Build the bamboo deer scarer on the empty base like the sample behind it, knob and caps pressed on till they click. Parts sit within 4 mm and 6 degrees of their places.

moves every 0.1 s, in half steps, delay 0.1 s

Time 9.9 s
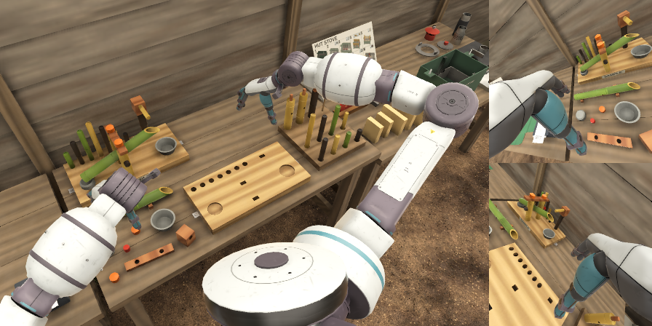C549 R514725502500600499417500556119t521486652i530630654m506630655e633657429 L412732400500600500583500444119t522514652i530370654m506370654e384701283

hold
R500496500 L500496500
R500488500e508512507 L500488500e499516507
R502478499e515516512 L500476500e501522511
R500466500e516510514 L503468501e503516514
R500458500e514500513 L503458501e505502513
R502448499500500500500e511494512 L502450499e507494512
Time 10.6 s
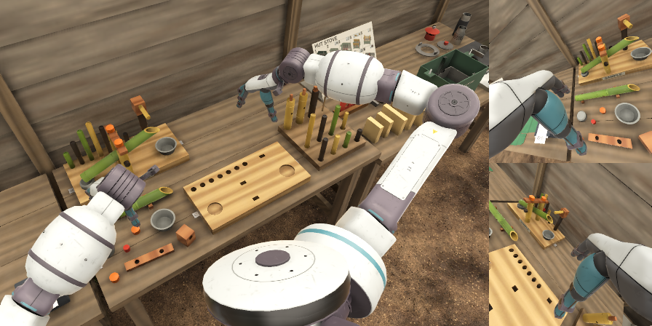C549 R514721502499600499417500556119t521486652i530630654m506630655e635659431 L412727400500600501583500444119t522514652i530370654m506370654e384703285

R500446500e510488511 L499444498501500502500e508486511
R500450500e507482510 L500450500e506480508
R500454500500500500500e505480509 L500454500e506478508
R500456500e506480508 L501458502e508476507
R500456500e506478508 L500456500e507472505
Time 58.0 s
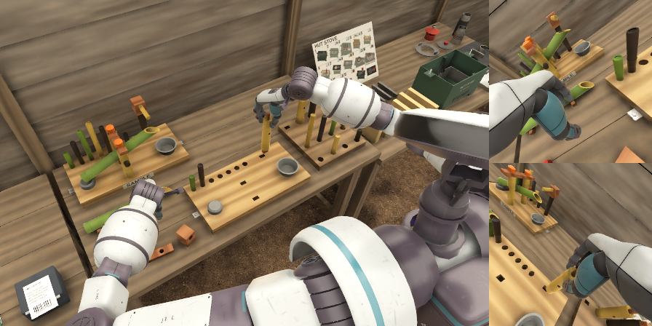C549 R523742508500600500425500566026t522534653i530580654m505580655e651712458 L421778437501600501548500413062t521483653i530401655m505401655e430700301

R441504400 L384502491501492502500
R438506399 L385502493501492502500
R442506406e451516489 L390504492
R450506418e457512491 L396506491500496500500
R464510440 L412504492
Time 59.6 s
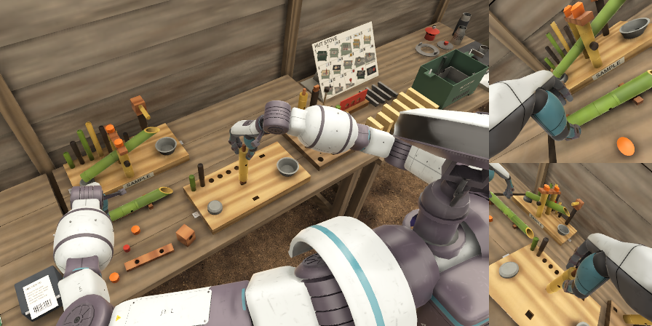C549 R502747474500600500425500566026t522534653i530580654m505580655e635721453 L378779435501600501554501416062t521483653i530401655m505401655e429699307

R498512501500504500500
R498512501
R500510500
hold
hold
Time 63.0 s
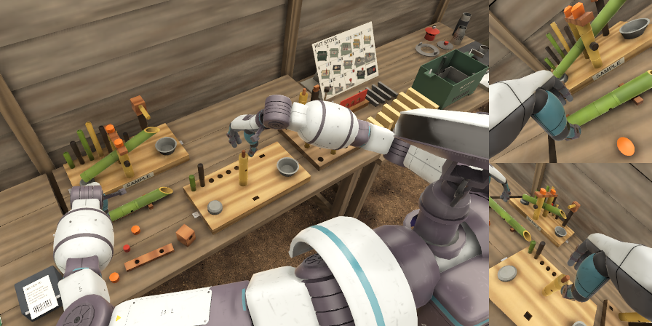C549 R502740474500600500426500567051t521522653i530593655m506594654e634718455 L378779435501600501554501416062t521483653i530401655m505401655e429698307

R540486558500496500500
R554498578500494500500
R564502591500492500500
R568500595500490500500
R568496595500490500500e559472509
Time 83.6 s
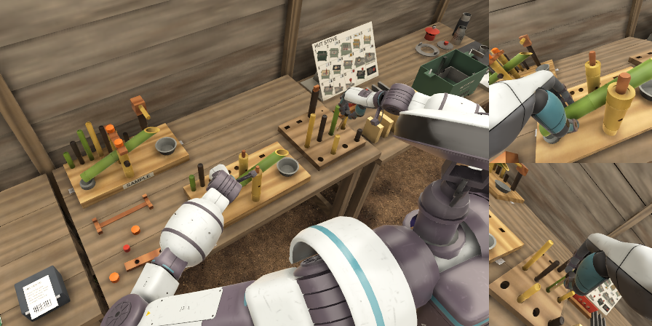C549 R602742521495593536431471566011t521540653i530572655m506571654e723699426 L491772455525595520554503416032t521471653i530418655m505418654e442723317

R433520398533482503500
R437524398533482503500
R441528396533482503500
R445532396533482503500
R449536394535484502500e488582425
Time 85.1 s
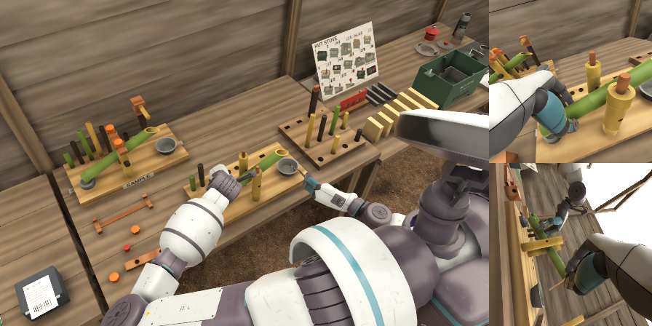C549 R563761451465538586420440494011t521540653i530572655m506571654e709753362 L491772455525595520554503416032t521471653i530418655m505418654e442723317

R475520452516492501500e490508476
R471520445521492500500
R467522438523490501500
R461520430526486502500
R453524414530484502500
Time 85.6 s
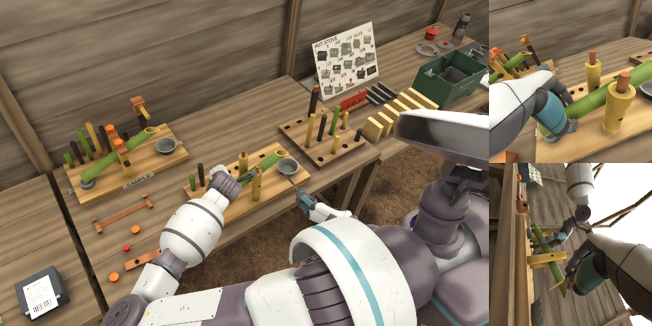C549 R554766436458522588422442477011t521540653i530572655m506571654e707754362 L491772455525595519554503416032t521471653i530418655m505418654e442723317

R449526412530482502500
R451520420529484503500e474508545
R460514449523488501500e474510532 L500498500
R468508478514492501500e475510525
R479504500507494501500
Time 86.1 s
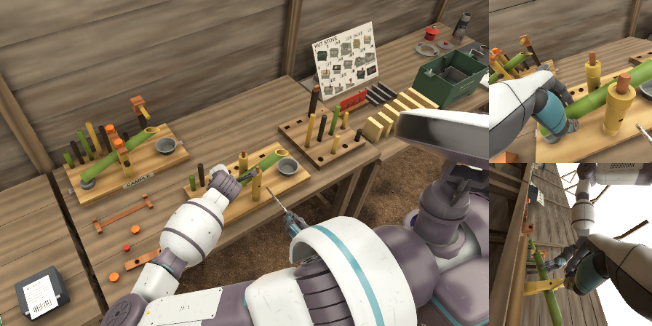C549 R542770418447501585427448455011t521540653i530572655m506571654e702755372 L491772455525595520554503416032t521471653i530418655m505418654e442723317

R490500503
hold
R500500500
hold
hold
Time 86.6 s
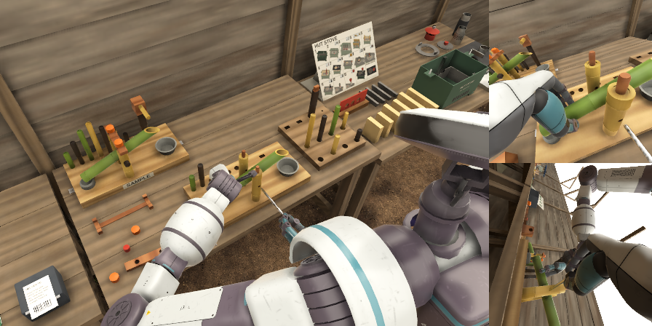C549 R540770418446499584428449453011t521540653i530572655m506571655e701756374 L491772455525595519554503416032t521471653i530418655m505418654e442723317

hold
R497498504503500501500 L500500500
R495496507503498501500 L498500501499500498500
R490496515
R490498519
R491498514
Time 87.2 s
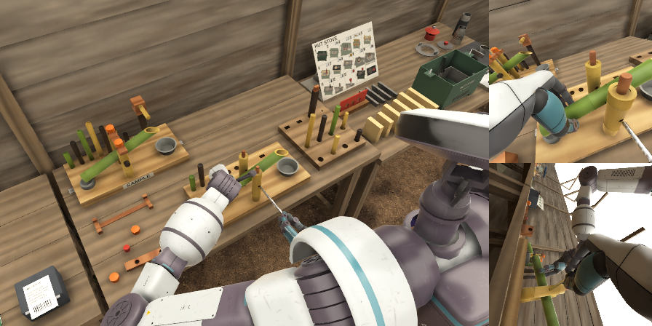C549 R539770420445498583429449452011t521540653i530572655m506571655e700756376 L491773455526595519554502416032t521471653i530418655m505418654e442723317

hold
hold
R500500500 Lt504474493m501509497
hold
L500500500
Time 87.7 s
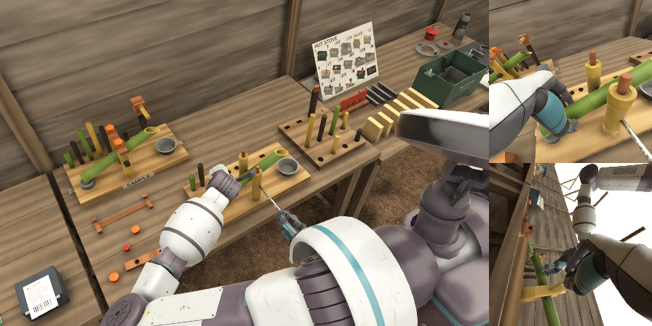C549 R538770421445498583429449452011t521540653i530572655m506571655e699756377 L491773455526595519554502416032t522471653i530418655m505418654e442723317

hold
Rt505524492i500481492m501492496
hold
R496500505 L502500499502500499500
R489500517 L501500497501502497500
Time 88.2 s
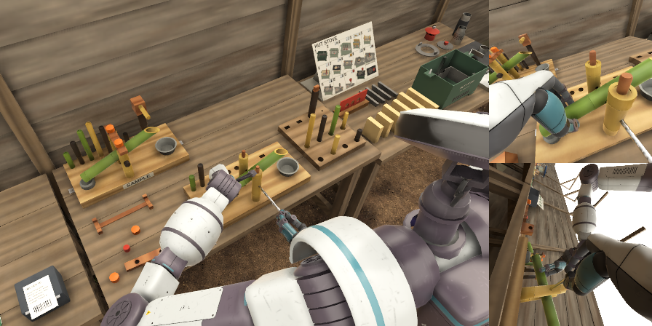C549 R538770421445498583429449452011t522540653i532571655m506571654e699756377 L491773455526595519554502416032t522471653i530418655m506418654e442723317

R481500528 L499502498501502497500
R477500533 L497500499
R479502529
R485500524
R490500515
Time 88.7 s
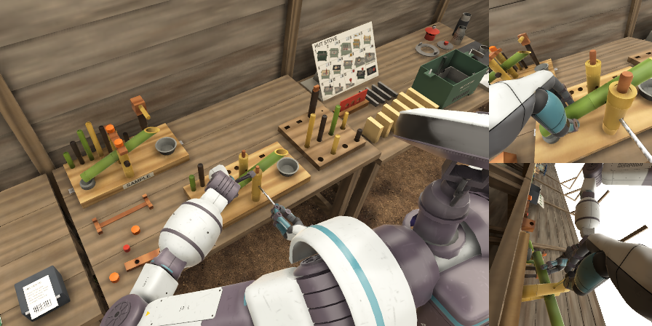C549 R533770428445498583429449452010t522540653i532571655m506571654e695757381 L491773455527594519554502416032t522471653i530418655m506418654e442723316

hold
R498500501
hold
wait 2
R491500514e491504505
R483500527e482506514 L498498501
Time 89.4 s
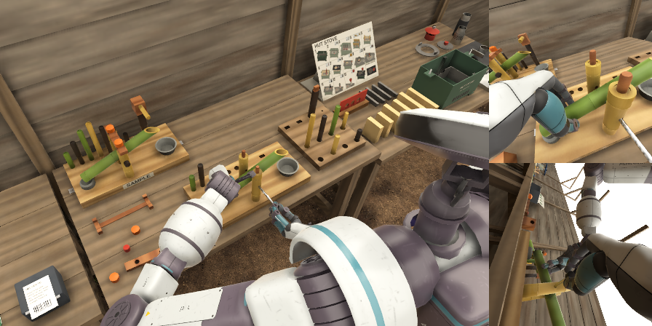C549 R532770430445498583429449452010t522540653i532571655m506571654e694758383 L491773455527594519554502416032t522471653i530418655m506418654e442723316

R476498540e474506523
R474500541e475506525
R477500534e476504519
R483500523e482504514
R493498513t506525491m500492496e491500509
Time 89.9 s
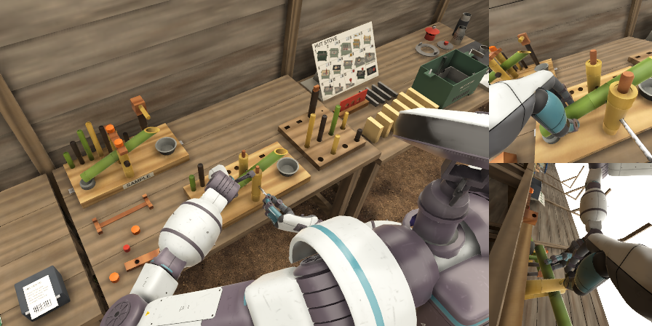C549 R526770439445498583429449452010t522540653i532571655m506571654e687759388 L490773455527594519554502416032t522471653i530418655m506418654e442722316

Re497500504 L502500499
R500500500
hold
hold
Lt502474493
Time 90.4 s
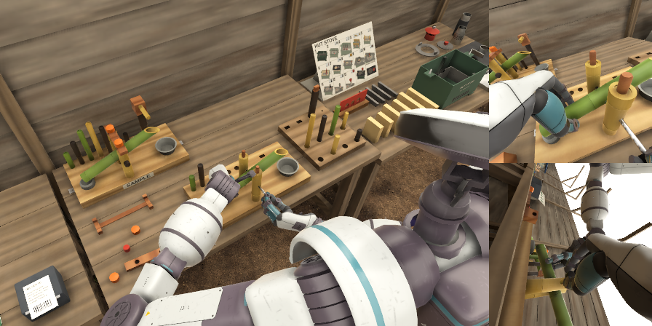C549 R526770439445498583429449452010t522540653i532571655m506570654e687759389 L491773455527594519554502416032t522471653i530418655m506418654e442723316

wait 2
R493500513
R484500525
R476500535
R476500535e473504521
R480500531e477504517
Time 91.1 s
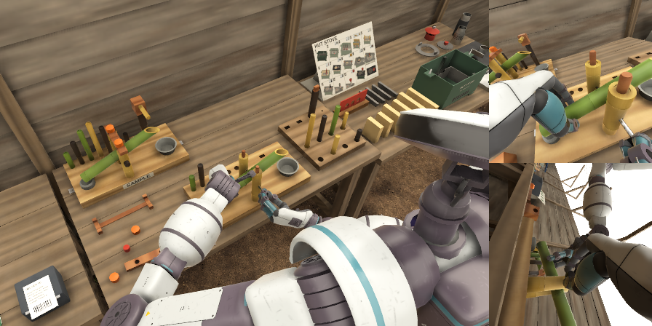C549 R522770444445498583429449452010t523540653i532571655m506570654e684760392 L491773455527594519554502416032t522471653i530418655m506418654e442723316

R486500521t504524492i497480492e484502513
R492500511e491500509
R497500504e497500504
hold
hold
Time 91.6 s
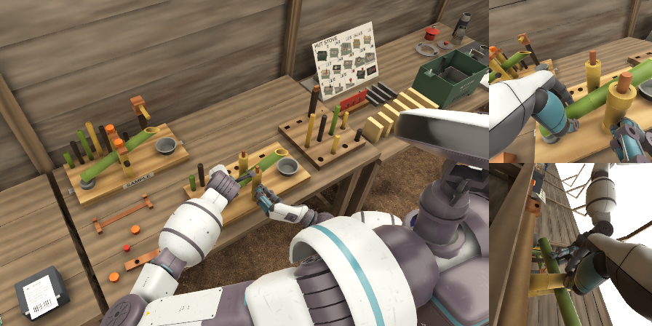C549 R520770448445498583429449452010t522540653i530572655m505570653e681760395 L491773455527594519554502416032t522471653i530418655m506418654e442723316

hold
Rt502512497i499490497m500497499 L500500500t501487497i500509498m500504498
Rt500501500i500499500m500500501 Lt500501500i500501500m500501500
Rt500499500i500501500m500501500 Li500499500m500499500
hold
Rt500500499i500500499m500501499 Lt500499500i500499500m500499500
Rt500499500i500501500m500501500 Lt500501500i500499500m500499500
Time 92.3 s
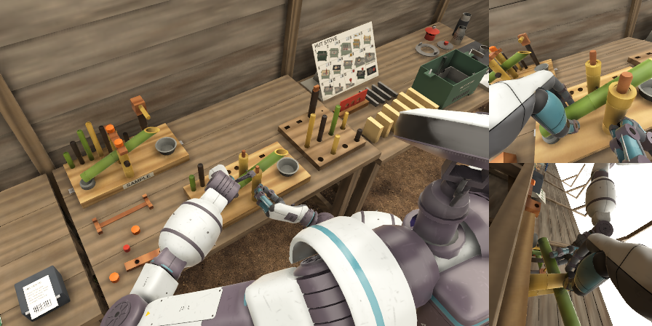C549 R520770448445498583429449452014t522538653i530574656m505571654e681760395 L491773455527594519554502416036t522473653i530416655m506417654e442723316

Rt500496500i500505500m500506500 Lt500504500i500495500m500494500
Rt500492500i500511499m501512500 Lt500507500i500490500m500490500
Rt500490500i500513499m501516500 Lt500505500i500492500m500492500
Rt500490500i500511499m501513500 Lt500501500
Ri500507500m500508501
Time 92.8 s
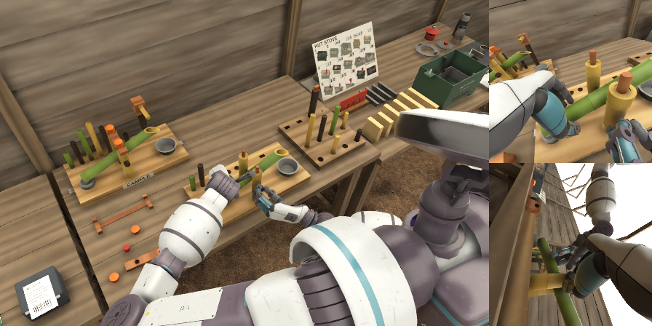C549 R520770448445498583429449452032t522531653i530584655m506583654e681760394 L491773455527594519554502416051t522479653i530407655m506408655e442723316

Rt500497500
Rt499500500i500501500
Rt500501500
R503500494 L497490499
R511500483 L493470495
R518500475 L490454494
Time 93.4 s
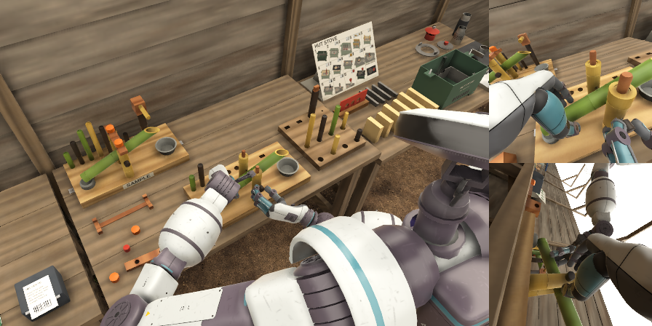C549 R520770448445498583429449452044t521526653i530590654m506590655e681760394 L491773455527594519554502416051t522478653i530407655m506407655e441723316

R519500472 L492450493
R521502484e521494489 L495464496
R530504505e524488503 L496482497
R534508523e528480515
R536510526e528480519
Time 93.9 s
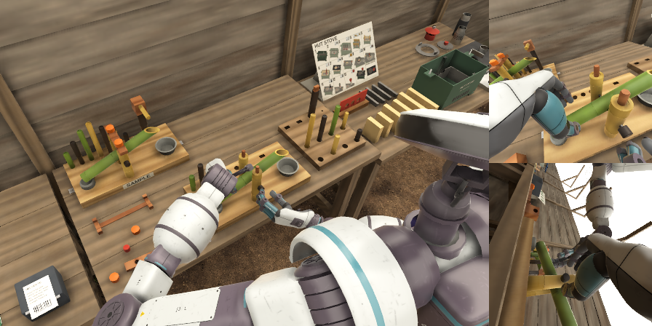C549 R526770444445498583429449452044t522526653i530590654m506591655e688758392 L489763453527594519554502416051t522478653i530407655m506407655e439718315

R525504521e517484516
R509504513e506492511
R495498512e493500508
R491500509e491502505
R493502508e493502504
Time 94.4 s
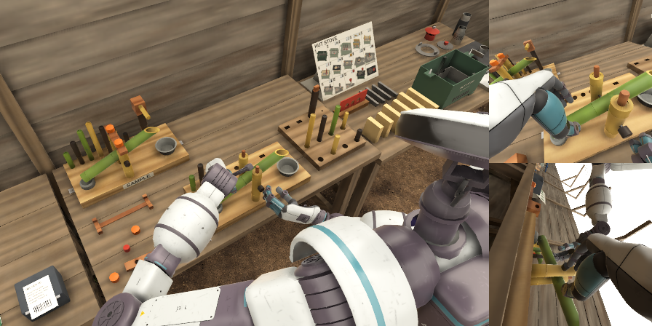C549 R530771449445498583429449452044t522526653i530590654m506591655e689755395 L489763453527594519554502416051t522478653i530407655m506407655e439718315

Re496500502
hold
hold
hold
hold
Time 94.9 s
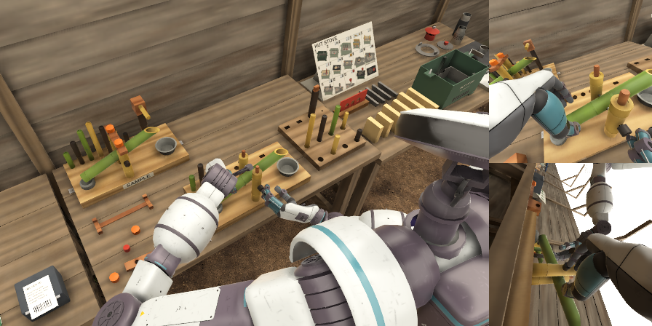C549 R529772450445498583429449452044t522526653i530590654m506591655e689756396 L489763453527594519554502416051t522478653i530407655m506407655e439718315

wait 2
R502500499
R501500497 L502500499 B501501500
R503500496 L503500496 B502501500
R503500494 L505500493 B504501500
R506500490 L506500490 B506501500
R509500486 L510500488 B508501500
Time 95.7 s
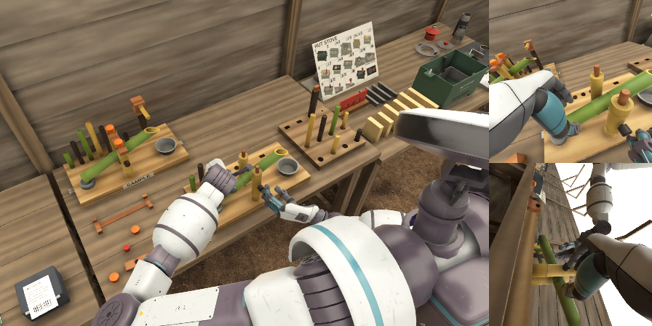C549 R529772449445498583429449452044t522526653i530590654m506591655e689756396 L489763453527594519554502416051t522478653i530407655m506407655e438718316

R510500485 L509500486 B509501500
R511500483 L509502484 B510502501
R513500482 L513500482 B511502501
R514502479 L516500478 B513503500
R516500478 L516500478 B514503500
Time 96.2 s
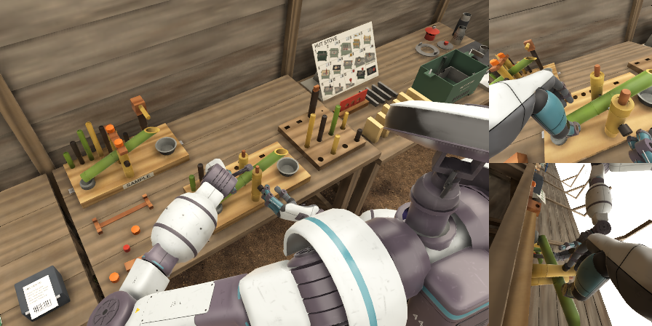C549 R529771449445498583429449452044t522526653i530590654m506591655e689755398 L489763453527594519554502416051t522478653i530407655m506407655e436718317

R516500475e517498484 L516500475e495494487 B515503500
R516500474e518498482 L516500475e494492485 B515502500
R517502473e518498482 L517500473 B516503500
R519498472e518494484 L521500471 B517503500
R520500469e520494483 L520502469 B518503500
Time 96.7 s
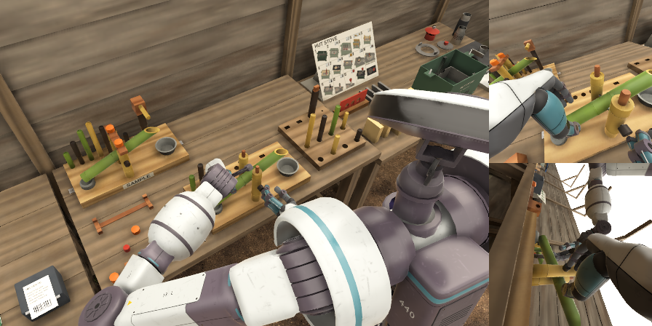C549 R529771449445498583429449452044t522526653i530590654m506591655e689754400 L489763453527594520554502416051t522478653i530407655m506407655e430717320

R519500472e521494484 L519500472 B518503500
R519502472e519494485 L519500472500500500500 B518503500
R520500469e518494484 L521500471 B517503500
R518498470e518492484 L520500469 B517503501
R520502469e518492484 L520502469 B517504501
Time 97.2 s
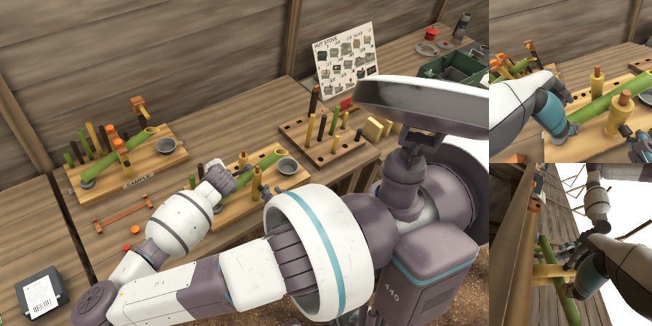C549 R529771449445498583429449452044t522526653i530590654m506591655e689753403 L489763453527594520554502416051t522478653i530407655m506407655e426717322

R519498472e518492486 L519500472 B517503500
R518500475e518492486 L518502475 B516503500
R516502475e516494487 L516500475 B515503500
R516500475e514494488 L516498475 B515503500
R515500476e514494488 L515500476 B514502500
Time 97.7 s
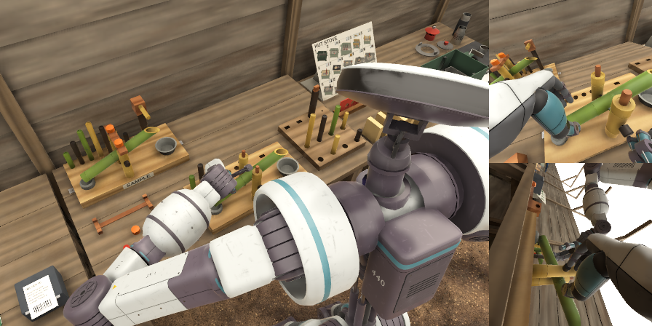C549 R529772449445499583429449452044t522526653i530590654m506591655e689751407 L488763453527594520554502416051t522478653i530407655m506407655e421716325

R514498479e513494491 L514500479 B512502500
R512500485e511494492 L513500482 B511502500
R511500483e510494493 L511500483 B510502500
R509498486e508496494 L509498486 B509502500
R507502487e506496495 L508500489 B507501500
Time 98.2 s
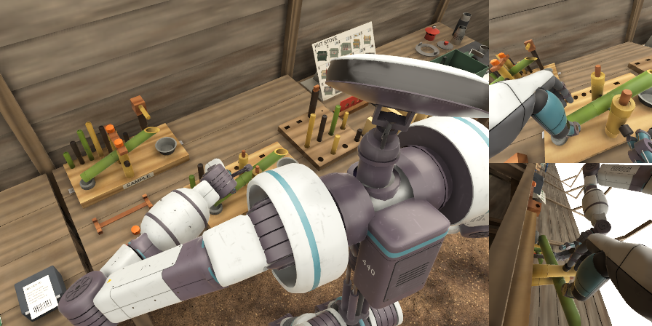C549 R529771449445498583429449452044t522526653i530590654m506591655e688749409 L488763453527594520554502416051t522478653i530407655m506407655e418716327

R506502490e504498495 L507502492 B505501500
R504498495e504498498 L504498495 B503500500
R504500495e504500498 L504500495 B502500500
Re502500499 L501498497
hold
